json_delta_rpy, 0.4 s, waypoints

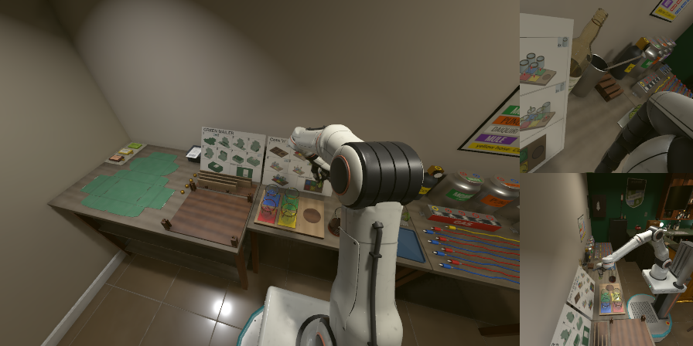R 675 26 198, 0 -4 -100, 33 -94 4, 0, tips 21 56 176, 23 77 178, 9 64 90, -14 60 79, -31 59 73. Base. Camera 22 177 817, 70 17 -69, 24 -97 0

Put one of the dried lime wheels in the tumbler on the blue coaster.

{"arm": {"position": {"x": -6.3, "y": 152.6, "z": 14.8}, "rotation": {"roll": 1.5, "pitch": -0.5, "yaw": 14.7}, "thumb": {"thumb_x": 1.6, "thumb_y": 11.9, "thumb_z": -3.6}, "index": {"index_x": 2.5, "index_y": -11.9, "index_z": -4.6}, "middle": {"middle_x": -0.1, "middle_y": 0.0, "middle_z": -0.2}, "ring": {"ring_x": -0.2, "ring_y": 0.4, "ring_z": -0.5}, "little": {"little_x": 0.7, "little_y": -0.4, "little_z": 0.4}}, "base": {"forward": 0.0, "left": -0.1, "turn_left": 0.0}}
